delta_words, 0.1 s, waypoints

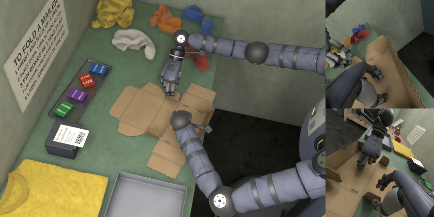R 136 1174 976, 11 99 -10, -45 -4 -89, 30, tips 15 25 124, 24 70 125, 7 70 125, -10 40 65, -22 39 59. L 177 1229 809, 0 100 -1, -23 -1 -97, 36, tips 15 -21 125, 24 -73 126, 6 -72 125, -10 -40 66, -21 -39 60. Base. Camera 1246, 6 80 60, 100 -7 0

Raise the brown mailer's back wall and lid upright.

R left 3 down 9 away 1 tipaway 0 close 2t500500500i500498500m500498500r500500500l500500500 L down 17 near 3 tipnear 2 ccw 1 open 7t499502500i502487501m500500501l500500500 B500500500
